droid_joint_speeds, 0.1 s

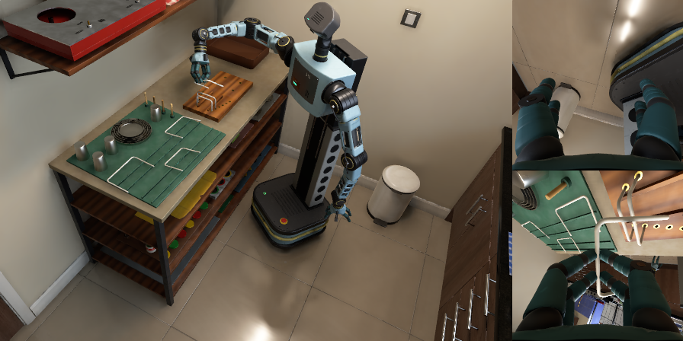R joints 59 83 -55 95 -59 73 -6, 485 -348 1039, 25 59 -77, -92 -10 -37, 0, tips 19 -7 130, 19 9 130, -19 10 130, -19 -7 131. L joints -12 32 -75 42 -121 17 -23, -63 328 447, -31 -5 -95, 70 -68 -19, 112, tips 19 66 131, 19 -66 131, -19 -66 131, -19 66 131. Torso joints 713. Base. Camera 1107 1199 2128, -39 -58 -72, -88 47 10

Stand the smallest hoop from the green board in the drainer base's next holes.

[-0.23, 0.66, -0.23, 0.36, 0.82, -0.68, -1.13, 1.00, 0.000, 0.000, 0.000, 0.000, 0.000, 0.000, 0.000, 0.000, 0.000, 0.000, 0.000, 0.000, 0.00, 0.00, 0.00, 0.00, 0.00, 0.00, 0.00, 0.00, 0.000, 0.000, 0.000, 0.000, 0.000, 0.000, 0.000, 0.000, 0.000, 0.000, 0.000, 0.000, 0.000, 0.000, 0.000, 0.00]
